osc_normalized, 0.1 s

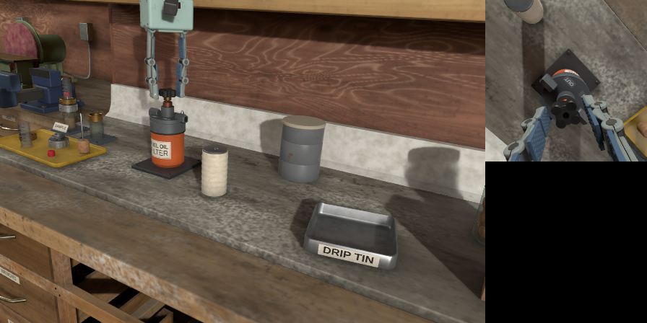R 558 348 184, 0 0 -100, -100 6 0, 47. Base. Camera 197 -452 342, 55 76 -35, 82 -57 6

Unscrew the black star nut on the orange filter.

[0.004, -0.004, -0.001, 0.000, 0.000, 0.085, 0.90, 0.000, 0.000, 0.000]
